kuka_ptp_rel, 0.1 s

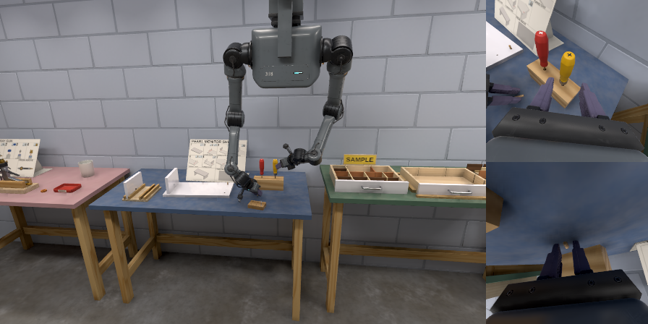R joints -21 6 -4 49 -54 -58 -111, -63 -163 19, -64 31 -70, -43 -90 -1, 24. L joints -36 2 -21 77 -76 -52 119, -139 -28 173, -67 -52 -53, -61 79 1, 50. Torso joints 759. Base. Camera 1477 96 748, -92 -21 -32, -21 98 -4

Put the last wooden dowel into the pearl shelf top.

R: PTP_REL {A1 0.03, A2 -0.04, A3 -0.07, A4 0.06, A5 0.15, A6 -0.18, A7 0.15}
